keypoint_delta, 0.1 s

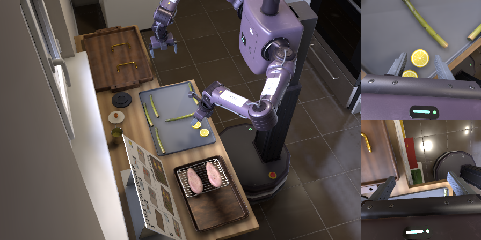R -95 1439 1621, 6 98 17, 97 -9 21, 110. L 65 1536 1256, -31 93 18, 51 0 86, 58. Base. Camera 1592, -1 78 63, 100 1 0

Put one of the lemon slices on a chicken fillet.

L500502499500499500500499500 B500500500
